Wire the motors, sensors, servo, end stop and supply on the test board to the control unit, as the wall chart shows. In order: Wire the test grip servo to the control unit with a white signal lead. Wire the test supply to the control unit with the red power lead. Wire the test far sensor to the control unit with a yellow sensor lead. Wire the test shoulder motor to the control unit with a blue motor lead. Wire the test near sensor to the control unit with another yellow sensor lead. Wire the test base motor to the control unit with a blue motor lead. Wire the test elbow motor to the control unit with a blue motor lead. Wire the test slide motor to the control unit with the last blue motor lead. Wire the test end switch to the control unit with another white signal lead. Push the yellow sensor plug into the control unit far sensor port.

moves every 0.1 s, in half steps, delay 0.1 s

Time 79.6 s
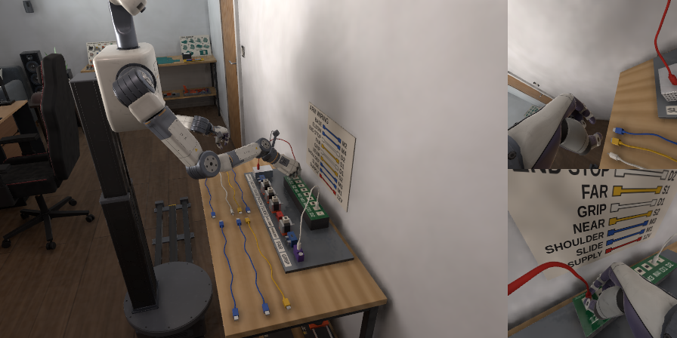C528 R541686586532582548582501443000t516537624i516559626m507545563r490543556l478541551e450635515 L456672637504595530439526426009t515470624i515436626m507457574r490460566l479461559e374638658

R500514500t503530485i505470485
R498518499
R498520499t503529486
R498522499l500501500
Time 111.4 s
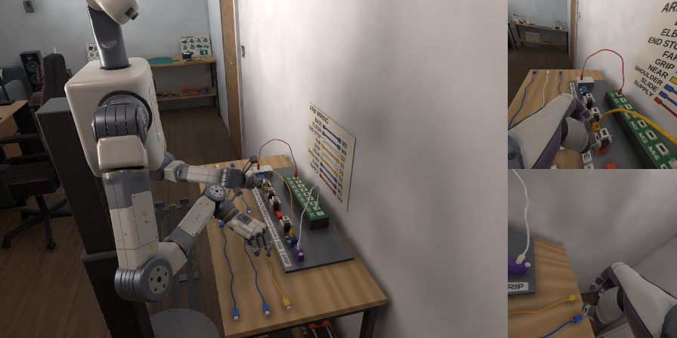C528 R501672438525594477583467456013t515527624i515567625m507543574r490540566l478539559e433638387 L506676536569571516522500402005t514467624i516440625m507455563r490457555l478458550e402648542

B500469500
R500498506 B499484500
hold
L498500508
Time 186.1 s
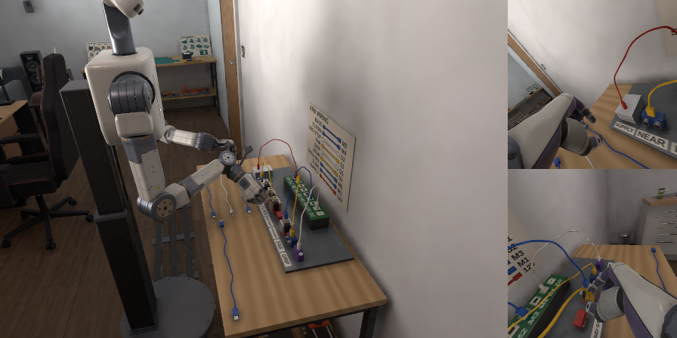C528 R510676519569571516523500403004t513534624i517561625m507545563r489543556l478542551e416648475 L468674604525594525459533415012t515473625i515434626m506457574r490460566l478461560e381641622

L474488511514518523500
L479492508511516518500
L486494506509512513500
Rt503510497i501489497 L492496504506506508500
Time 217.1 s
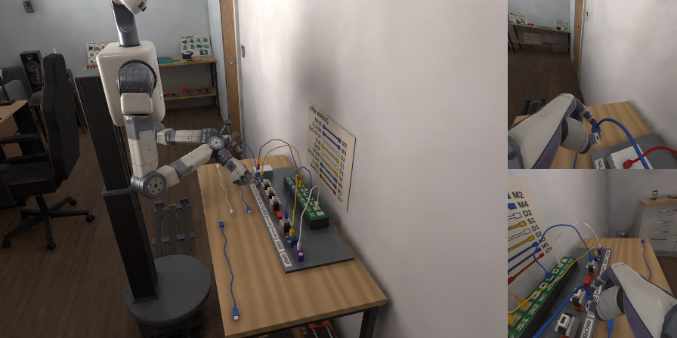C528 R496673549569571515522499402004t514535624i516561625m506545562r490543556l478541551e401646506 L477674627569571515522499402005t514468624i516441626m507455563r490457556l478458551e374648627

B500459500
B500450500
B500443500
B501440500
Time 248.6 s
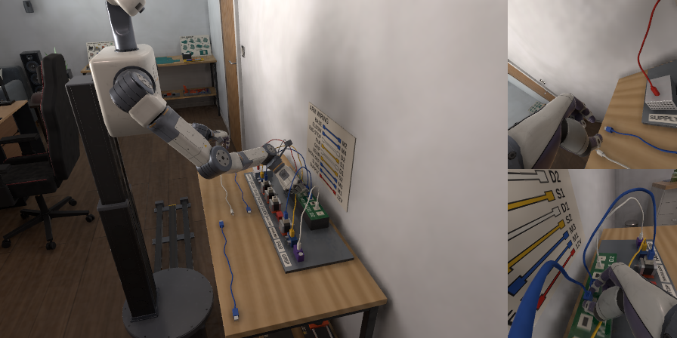C528 R548686551568571519520508402005t516532625i516559624m506546562r490543555l478542550e461628506 L458672625512594532445534423013t515473624i516433625m506457574r490459566l479461560e375638644

Rt499514495i502487495
Rt500517495i503484495
Rt500520494i503482493
Rt501522493i503480492
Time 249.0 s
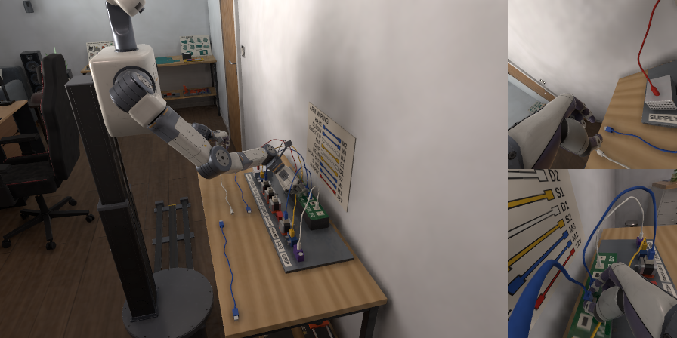C528 R548686551568571519520508402005t515532625i516559624m506546562r490543555l478542550e461628507 L458672625512594532445534423013t515473624i516433625m506457574r490459566l479461560e375638644

Rt501524491i503478490
Rt502526490i504476489
R500506500t503529488i504473486
R501508498
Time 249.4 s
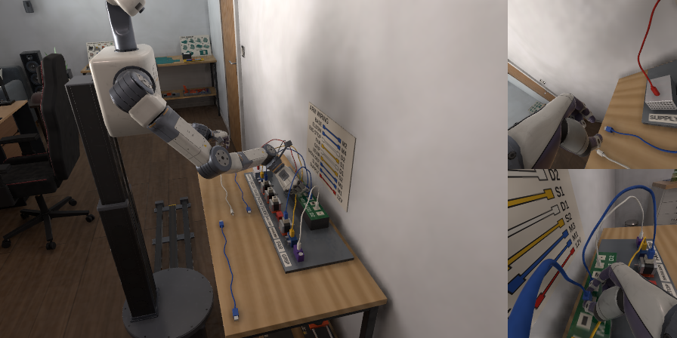C528 R548687551568571519520508402004t516533625i521558625m506546562r490543555l478542550e461628507 L458672625512594532445534423013t515473624i516433625m506457574r490459566l479461560e375638644

R501514498t502532487i502472485
R501518498t504533485i504474487
R499520497t504534485
R499522497
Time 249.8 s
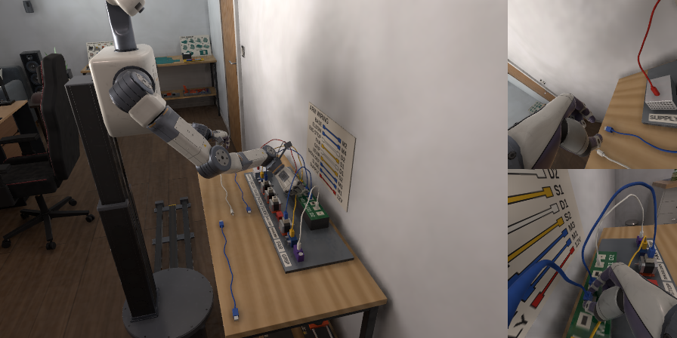C528 R548688551568570519520508402004t515533625i517558624m506546562r490543555l478542550e461628507 L458671625512594532445534423013t515473624i516433625m506457574r490459566l479461560e375638644

R499522497
R499520497
hold
hold
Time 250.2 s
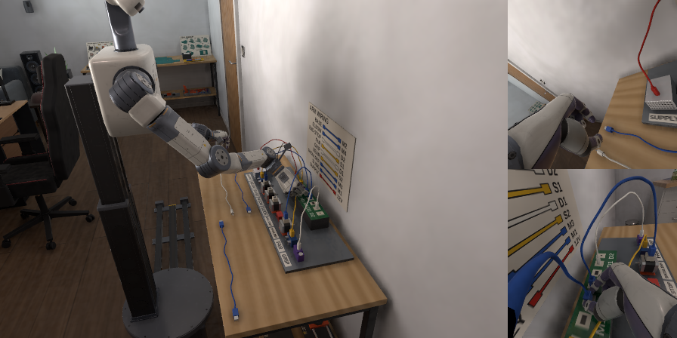C528 R548689551569570519520508402004t516533625i516558624m506546562r490543555l478542550e460629508 L458671625512594532445534423013t515473624i516433625m506457574r490459566l479461560e375638644

hold
hold
R501506498
R503496499
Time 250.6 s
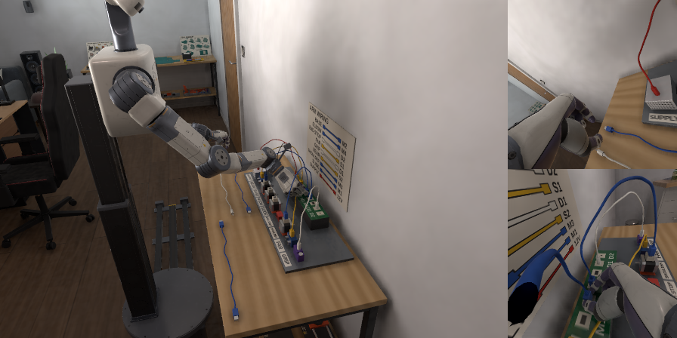C528 R548689551569570519520508402004t516533625i516558624m506546562r490543555l478542550e460629508 L458671625512594532445534423013t515473624i516433625m506457574r490459566l479461560e375638644

R503494499
hold
Rt503530487i504476489
Rt504533485i505473487
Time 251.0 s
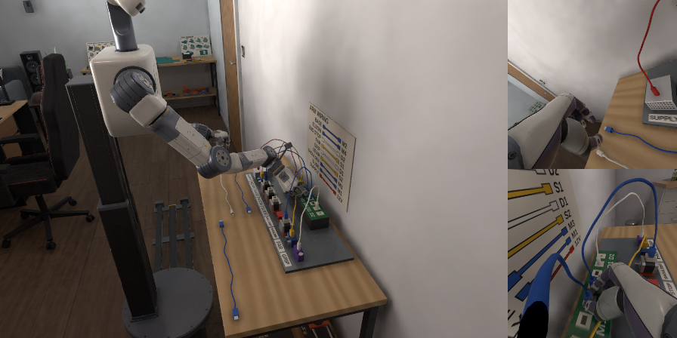C528 R548689551568571519520508402004t515533625i516559625m506546562r490543555l478542550e460629508 L458672625512594532445534423013t515473624i516433625m506457574r490459566l479461560e375638644

hold
hold
R501498498
Rt504530487i504475488m500499501r500499501l500499501 Lt501498500i500502500
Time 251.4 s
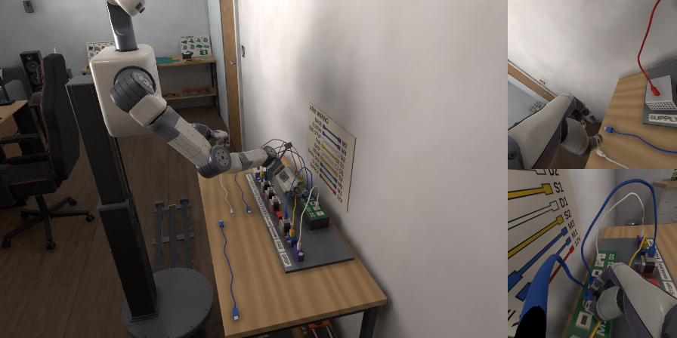C528 R548689551568571519520508402004t514533625i516559625m506546562r490543555l478542550e460629508 L458672625512594532445534423013t515473624i516433625m506457574r490459566l479461560e375638644

Rt502516494i501487495m500500502r500498504l501498503 Lt501493499i501507499m500500498r500500498l500500498
Rt501500499i499502500m500499506r500497508l501497508 Lt500498500i500502500m500499500r499500500l501500500
Rt501494500i499507501m500499507r500499505l500499505 Lt499502500i499499500m500500501
Rt501494500i499507501r500500503l500499503 Lr500500501l500500501
Rt501495500i499508501r500500502l500500502
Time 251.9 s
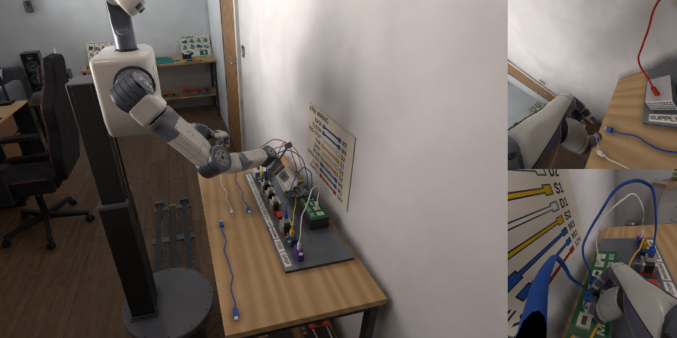C528 R548688551568571519520508402008t515530624i515562625m507544569r490541562l478540557e460629508 L458672625512594532445534423010t515471624i515435625m506456574r490459566l479461559e375638644

Rt500499500m500500502 Lt500501500
Ri500507500m500500502r500500502
R497500495m500500502r500500502l501500501
R487496494m500500502l501500501
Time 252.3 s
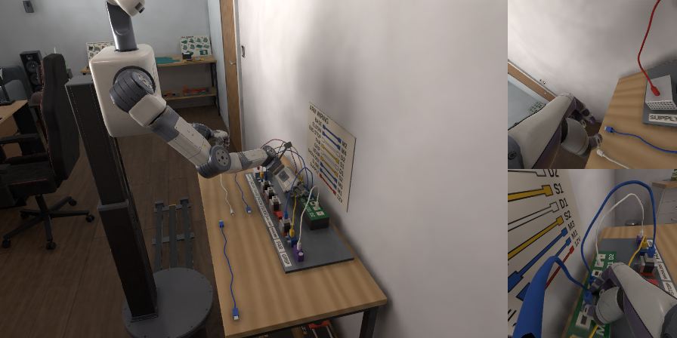C528 R548688551568571519520508402012t515527624i515565625m507544572r490541564l478539558e460629508 L458672625512594532445534423011t515472624i515435625m506457575r490459566l478461560e375638644

R477488493498500499500i499505501m500500502 L499502497501502503500
R471476497494498498500e496508472 L495502496503504505500
R460458507492496498500i500499500 L493504496505506506500
R445434514490496497500i500497500 L493504496505506506500
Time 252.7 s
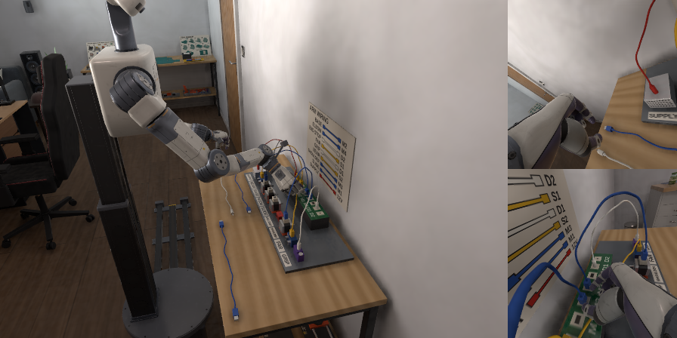C528 R544685550568571518520505402015t515527624i515570626m507544574r490541566l479539559e459630504 L457672625511594533443533425011t515472624i515435625m506457575r490459566l478461560e375638644

R433420525490498497500i500496500 L493506496506508508500
R430412531 L491506495507508511500e494502494
R429412534 L490508493507510511500e488504490
R430412537 L488508490507510511500e485504487
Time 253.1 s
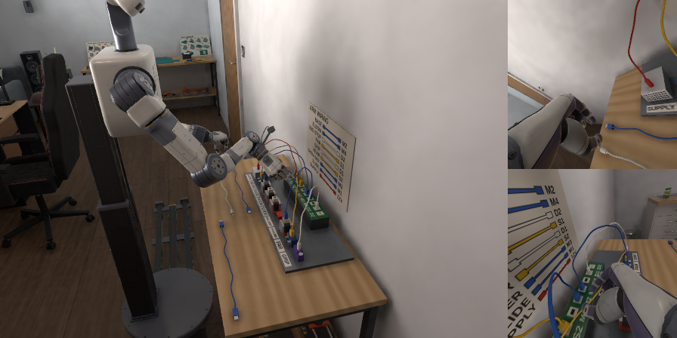C528 R531669555569571515522500402013t515527624i515566626m507544574r490541566l479539559e457632499 L456673624507593537437533429011t515472624i515435625m506457575r490459566l478461560e374638644

R430414537500498500500e482510524 L490508493507510511500e490502493
R432412537e463520539 L492506493507510511500
R429414534497498501500e432534556 L489508495507510511500
R425416525492496504500e403542570 L489508495505510510500
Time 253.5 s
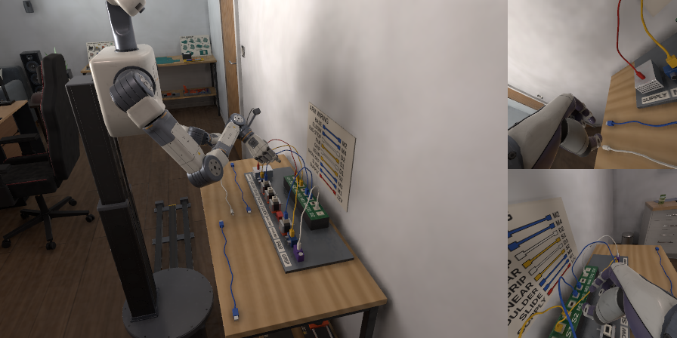C528 R517651562569571516523500403013t515527625i515566626m507544574r490541566l479539559e453634502 L454674622503591541430531436011t515472624i515435625m506457575r490459566l478461560e372638642

R426430502487490509500e394540557 L487508494505510510500
R437456474479486512500e412532521 L490506493507510511500
R450480453472480514500e435524486 L490506491507510511500
R461496442470478516500e454520465 L491508489507510511500e494502492
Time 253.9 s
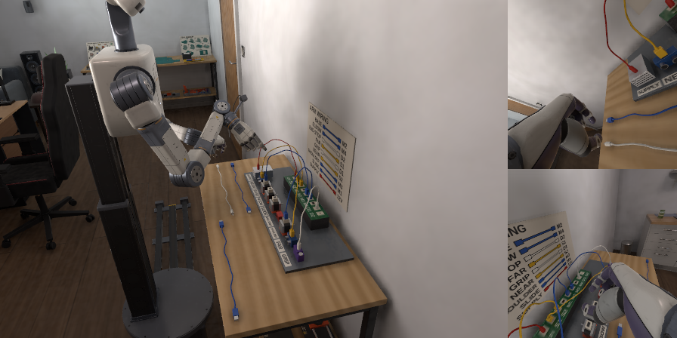C528 R503640561562577514531492405013t515527625i515566626m507544574r490541566l479539559e435642512 L451676621500589545424529442011t515472624i515435625m506457575r490459566l478461560e372638643

R468504440472478516500e464516453 L490508491507508511500e487504488
R467508444472478516500e469514451 L490508493507508511500e486506485
R466512448472476516500e464514453 L489506495507510511500e488502490
R467518452471476518500e451514464 L489508495507510511500
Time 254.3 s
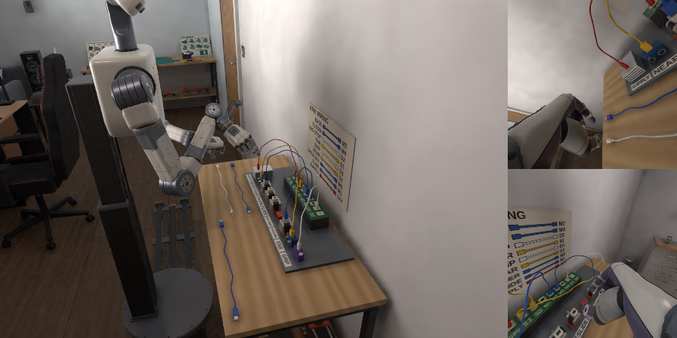C528 R495641549551586507547479414013t515527625i515566626m507544574r490541566l479539559e428645503 L449677620496587549418526448011t515472624i515435625m506457575r490459566l478461560e371639641

R470524455471478518500e438512470 L490508493507510511500
R471530458471478518500e448508465 L490508493507510511500
R470534461472478516500 L490506493507510511500
R472538462472478516500 L490508493507510511500
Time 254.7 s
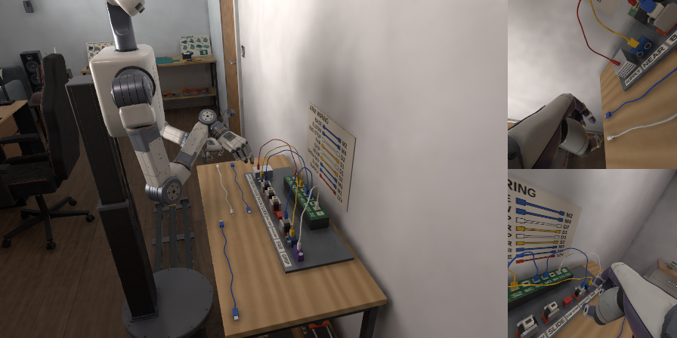C528 R489646540540592497563470428013t515527625i515566626m507544574r490541566l479539559e417647496 L447679619494584554413522455011t515472624i515435625m506457575r490459566l478461560e370639641

R471538464473478519500 L490508493507510511500
R471540464473478519500 L490508493507510511500
R471538464471478518500e479496452 L490508493505510510500
R471540464471478518500e459496464 L489508495505510510500
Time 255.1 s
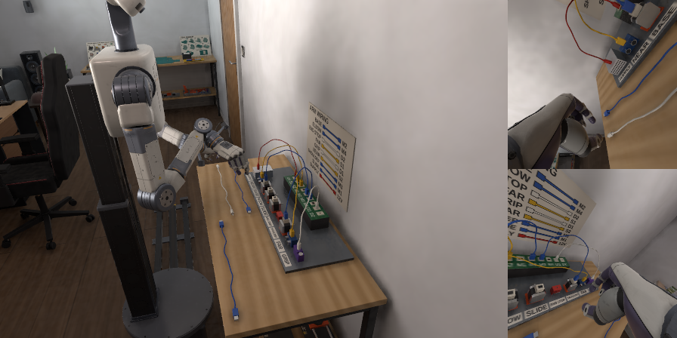C528 R483654532530594484577467445013t515527625i515566626m507544574r490541566l479539559e414647485 L445680617491581558409517463011t515472624i515435625m506457575r490459566l478461560e370639641

R471538466471478518500e438496477 L489508495507510511500
R469540465471478518500e428494482 L488508492507510511500
R469538465474478517500e438492477 L488508492507508511500
R469540463474478517500e445490475 L490510493507508511500
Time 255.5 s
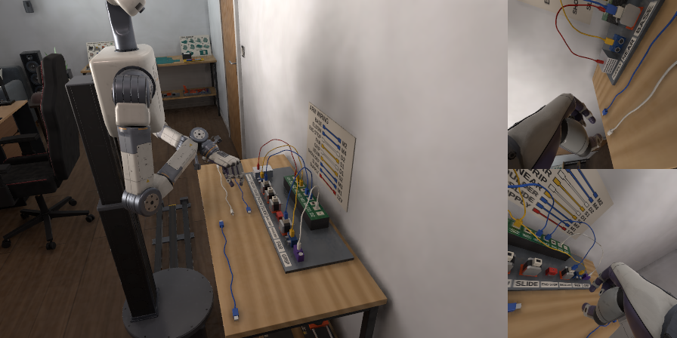C528 R477662524521593469588468464013t515527625i515566626m507544574r490541566l479539559e403646479 L442681616490577563406512470011t515472624i515435625m506457575r490459566l478461560e370638641

R469540463471478518500e453488471 L490512491507510511500
R469540463471478518500e469486463 L491514489505510510500
R471540464472478516500 L491518489506510508500
R471542466472476516500 L491526487506510508500
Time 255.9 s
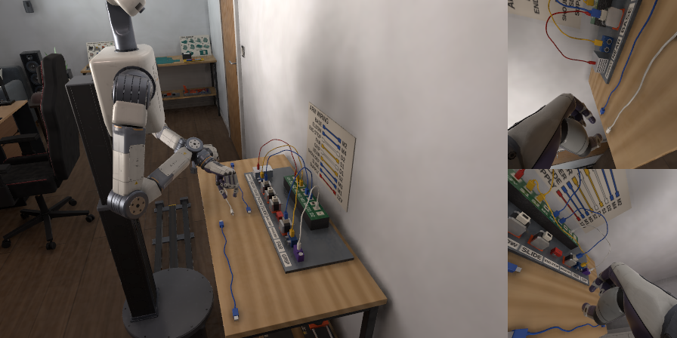C528 R470669516516588455595475484013t515527625i515566626m507544574r490541566l479539559e394644473 L440684614489574567403507476011t515472624i515435625m506457575r490459566l478461560e370639641

R469542463471478518500 L494532486506508508500
R468540463473478519500 L498534487
R469542465473478519500 L499530489
R468548467473478519500 L500526492
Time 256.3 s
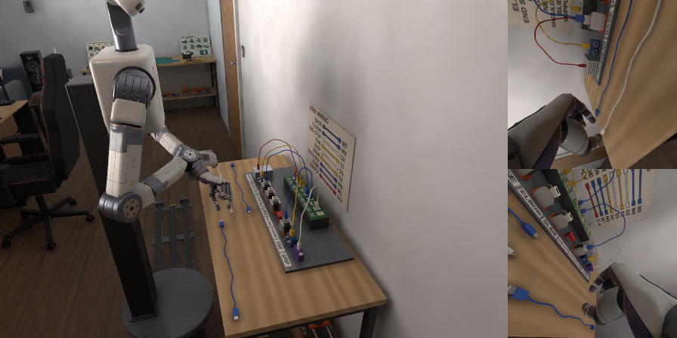C528 R464677508514579441599485504013t515527625i515566626m507544574r490541566l479539559e393640464 L439690612489571570402503481012t515472624i515435625m506457575r490459566l478461560e371640639

R472560477476480516500 L500524492
R475572492482484511500 L502520494
R484570503489492507500 L501514496
R491554510e506508514 L501508498
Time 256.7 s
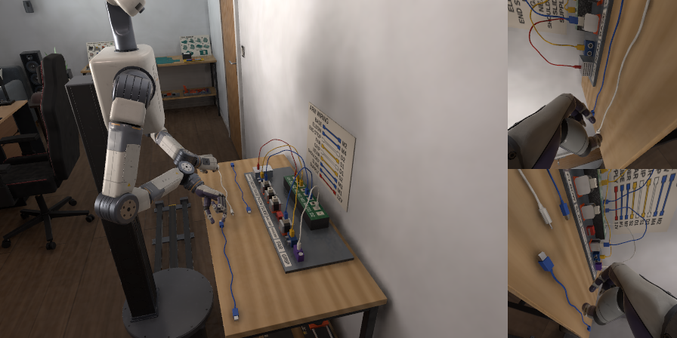C528 R459689504515571431598496517013t515527625i515566626m507544574r490541566l479539559e392638459 L440694610489571570402503481012t515472624i515435625m506457575r490459566l478461560e371641636

R497532510 L501504498
hold
hold
R500500500500498500500
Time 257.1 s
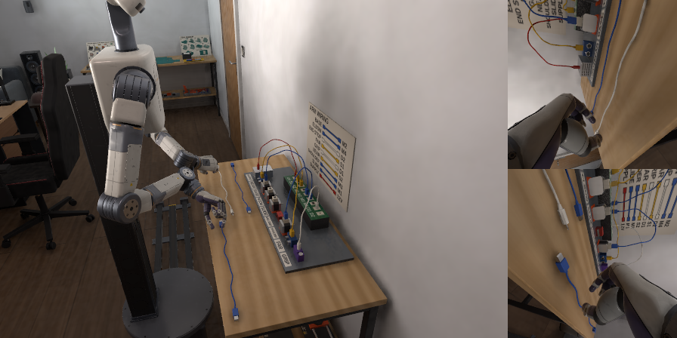C528 R458695506514571431598497518013t515527625i515566626m507544574r490541566l479539559e393640462 L440695610489571570402503481012t515472624i515435625m506457575r490459566l478461560e371641636

hold
B500499500
B500494500
B501485500
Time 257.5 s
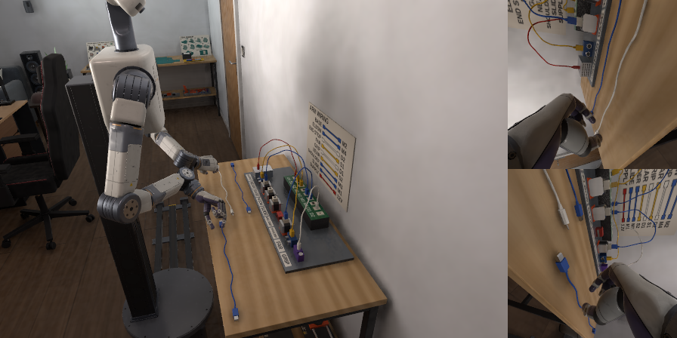C528 R458695506515570431598497518013t515527625i515566626m507544574r490541566l479539559e393639461 L440695610489571569402503481012t515472624i515435625m506457575r490459566l478461560e371641636

B501475500
B500464500
B500455500
B500448500
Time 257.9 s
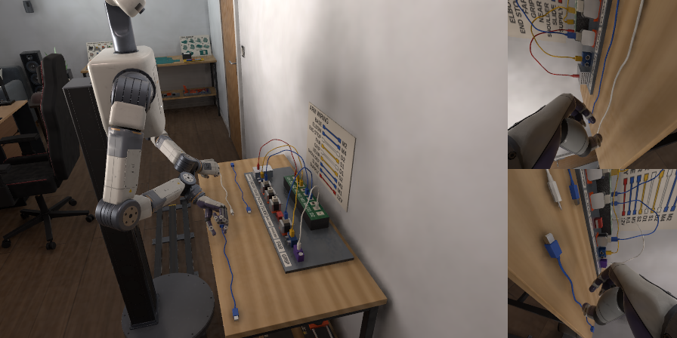C528 R461695494515570430598497518013t515527625i515566626m507544574r490541566l479539559e395639452 L443695598489571569402503481012t515472624i515435625m506457575r490459566l478461560e374641626

B500442500
R501500498 B500438500
B500434500
B501433500
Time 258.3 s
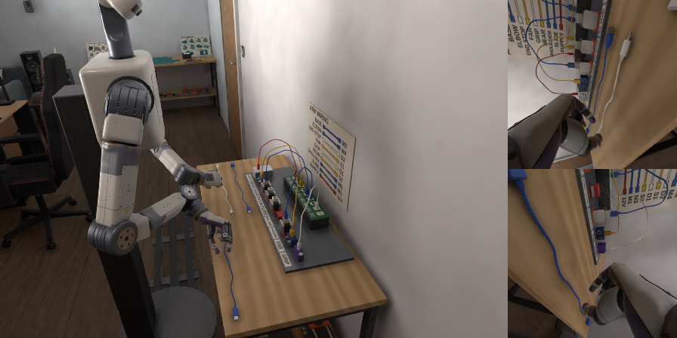C528 R467695468515570431598497518013t515527625i515566626m507544574r490541566l479539559e401639427 L448695572489571569402503481012t515472624i515435625m506457575r490459566l478461560e379641601

B501434500
B500437500
B500441500
B500447500
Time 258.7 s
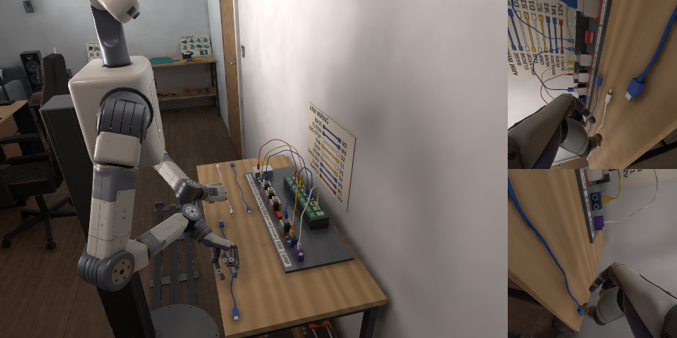C528 R474695439515571431598497518013t515527625i515566626m507544574r490541566l479539559e407639399 L455695544489571570402503481012t515472624i515435625m506457575r490459566l478461560e386641573

B500453500
B500461500
B500471500
B500481500
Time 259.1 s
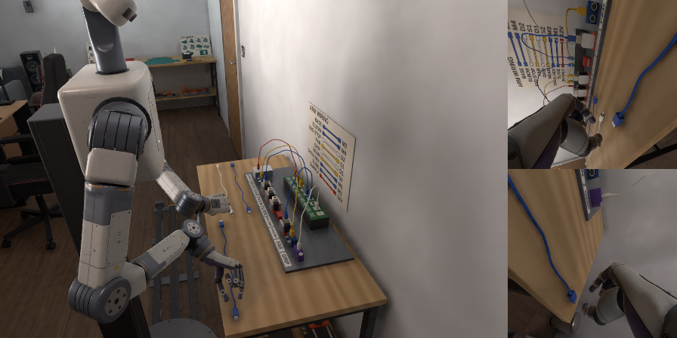C528 R478695420515571431598497518013t515527625i515566626m507544574r490541566l479539559e412639378 L459695525489571570402503481012t515472624i515435625m506457575r490459566l478461560e390641552

B500492500
hold
hold
hold
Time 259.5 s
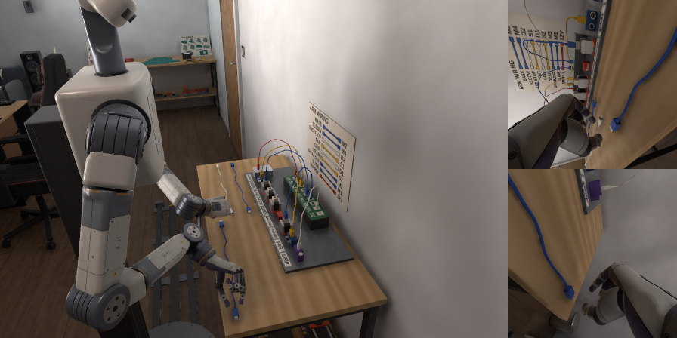C528 R478695418515571431598497518013t515527625i515566626m507544574r490541566l479539559e413639373 L460695522489571570402503481012t515472624i515435625m506457575r490459566l478461560e391641548

hold
hold
hold
hold
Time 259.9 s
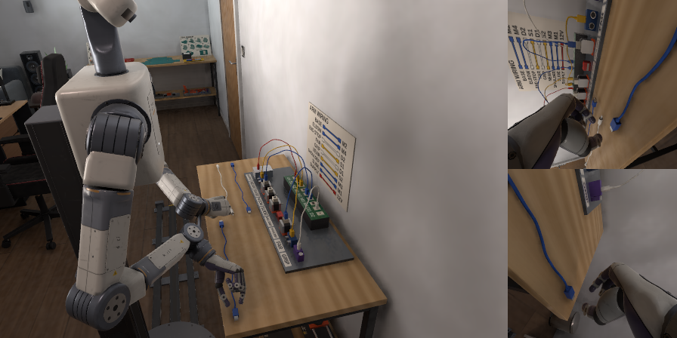C528 R478695417515571431598497518013t515527625i515566626m507544574r490541566l479539559e413639373 L460695522489571570402503481012t515472624i515435625m506457575r490459566l478461560e391641548

hold
R498514506t500501500 L501514496500502500500
R499528510 L501528490500504500500
R499538510 L502538488500506500500
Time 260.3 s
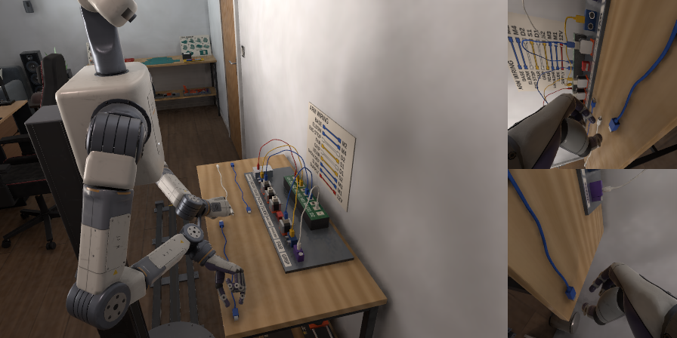C528 R478696418515571431598497518012t515528625i515566626m507544574r490541566l479539559e413640374 L460697522489571570402503481012t515472624i515435625m506457575r490459566l478461560e391641547

R500538508500498500500 L500538492
R498534506 L501534498
R499530502 L501530498500502500500
R501524498 L500524500
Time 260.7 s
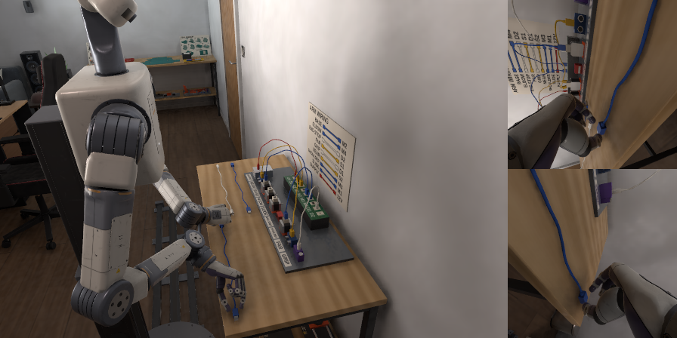C528 R478704420516570431598497519012t515528625i515566626m507544574r490541566l479539559e413641377 L460704520491571570401503484012t515472624i515435625m506457575r490459566l478461560e392642545

R500518500 L501518498
hold
R500504500
L499502502t502500501
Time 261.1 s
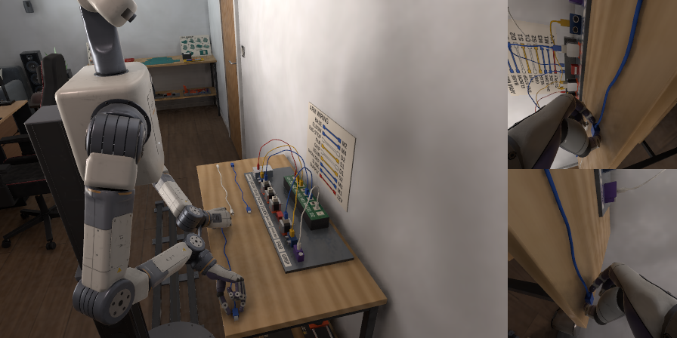C528 R478706420516570431598497519012t513528624i515566626m507544574r490541566l479539559e414641378 L460707520491571570401503484012t513472624i515435625m506457575r490459566l478461560e392643544

Ri500499500 Lt503500501
Rt503500500
Rt502505500i501494500 Lt502495500i500504500
Lt502494500
Rt502505500i501493500 Lt502494500i500504500
Rt501505500i501492499 Lt502494500i500505500
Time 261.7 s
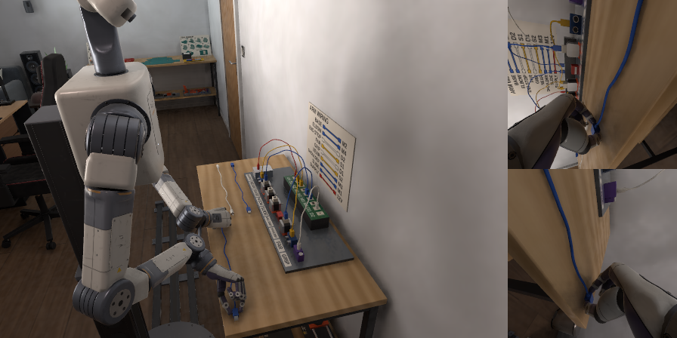C528 R478706420516570431598497519007t514531625i515563626m507544574r490541566l479539559e414641378 L460706520491571570401503484007t513469625i515437625m506457575r490459566l478461560e392643544

Rt501505500i501491499 Lt502494500i501505500
Rt502505499i502492498 Lt503494498i501505498
Rt503514495i503483494m500500498r500500498l500500498 Lt503485495i502513495m500500497r500500498l500500498
Rt504523491i505475489m500500497r500500497 Lt504477491i504522491r500500497l501500497
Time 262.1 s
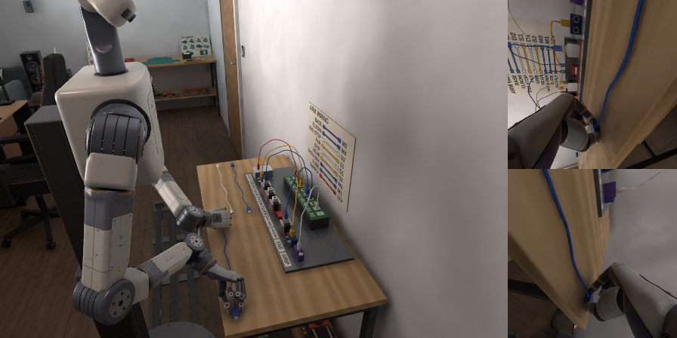C528 R478706420516570431598497519005t514532625i515561627m507544574r490541566l479539559e414641378 L460706520491571570401504484005t513467625i515439626m506457574r490459566l478461560e392643544

Rt504525490i505474488m500500497l501500497 Lt504476490i504523490m500500497
R498502499t504525490i505474489m500500497r500500497 L497500501i504524490m500500497r500500497l501499497
R497494501m500500497r500500497l501500498 L499492497t504477491m500500497r500500497
R496482505m500500497l500500498 L498484493m500500497l500500498
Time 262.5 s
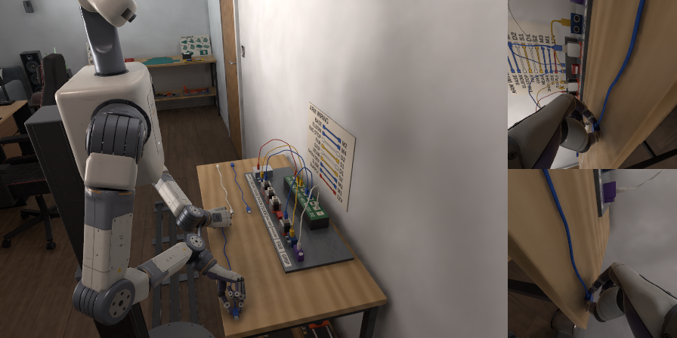C528 R478706420516570431598497519003t514534624i516559626m507544570r490541562l479539556e414641378 L461705521492570571401504484002t513464624i521440625m506456570r490459562l479460556e392643544

R499462510t503521492i504477490m500500497r500500497l500500498 L498472485i496521490m500500497r500500497l500500498
R502446515503502499500t502514495i503484494m500500497l500500498 L505450485498498499500t510479492i493519491m500500497l500500498e503500503
R509440519511508493500t502511496i500486495m500500497r500501497l500501498 L514438490492490491500t511487496i491513494m500500497r500499497l500499498e505498504
R517440520519516487500t504512497m500500497l500501498 L522440496487484481500t513493499i493508497m500500497l500499498
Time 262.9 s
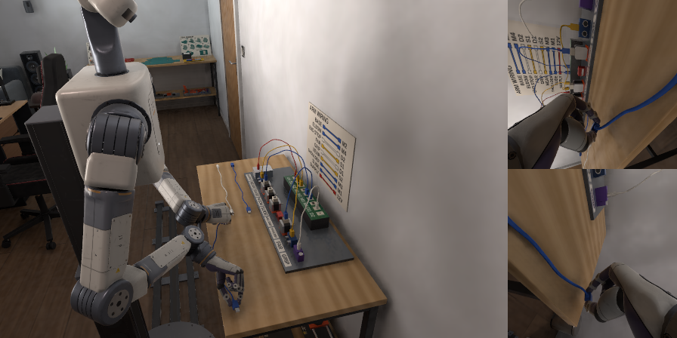C528 R478698422516571432598496518003t512533624i519559626m507544566r490540559l479539553e413641378 L461698518491572569402505483000t507462622i522441625m507456566r490460559l479460553e392643544

R526452517524520484500t505513497i500488496 L526454504482478476500m500500497
R529464513526522483500m500501498r499501499l500501499e505506510 L529464509483476474500t507489497m500499498r499499499l500499499
R532472510526522483500 L528472511481476473500t500488496l500499499
R532472510527522481500 L529472509481476473500
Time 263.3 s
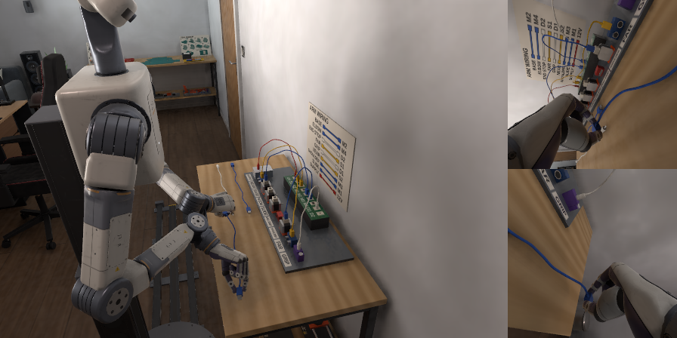C528 R483690426515580442599484503005t515532625i516559626m507545563r490542557l478541552e412642379 L466690518494580559407517468004t517466625i516439625m507456563r490458557l478459551e392643544

R532472510527522481500t502514496r500501499l500501499 L526472510481476473500t497488496r500499499
R531472514529522482500 L526472510481476473500
R532474512528522484500 L526474510483478474500
R532474512526522483500 L529474509483476474500
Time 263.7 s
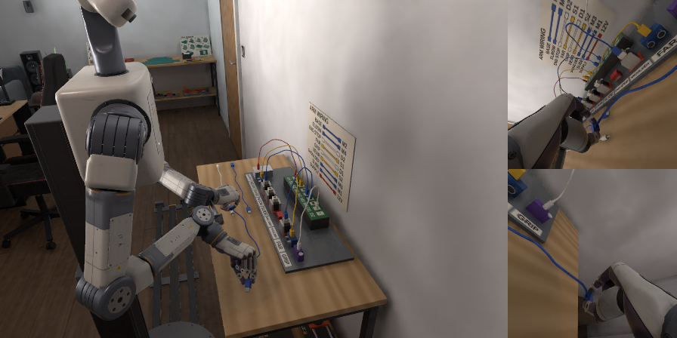C528 R490684428518588456595473484005t515532625i516559626m507545563r490543556l478542551e412643382 L472684520501588548418528450004t512466624i516439626m507455563r490457556l478458551e392643543

R532474510527524481500 L529474509482476471500
R531474509527524481500 L527474508482476471500
R528476511527522481500e505504518 L524476510481476473500t501489497e502502492
R527480513527522481500e518504510 L525480508481478473500
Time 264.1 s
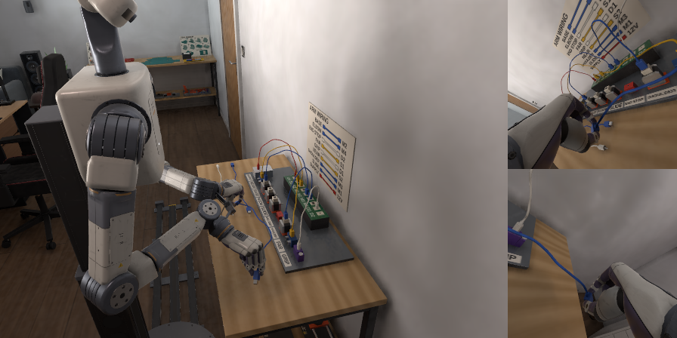C528 R496679431523593470587467464005t515532625i516559626m507545563r490543556l478542551e412644387 L478680521511592537434535434004t512466624i516439626m507455563r490457556l478458551e392644541

R527486513528522484500e526504504 L525486506481478473500
R526490512528522484500e520506508 L524490505481476473500t501489496
R524492512528522484500e521506507 L522492505481476473500
R523494513527522481500e524504505 L520494504481476473500
